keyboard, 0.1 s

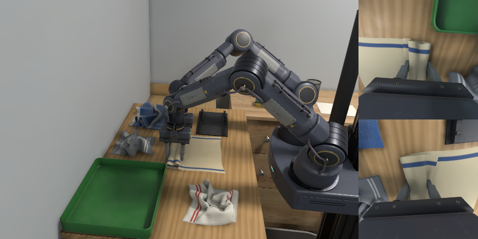R 12 690 1162, 0 100 0, 99 0 -13, 44. L -2 690 1040, 0 100 0, -99 0 13, 46. Base. Camera 706, 1 46 89, 100 -2 0

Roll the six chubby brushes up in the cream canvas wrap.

R> a1 r1 x8 L> a1 x8
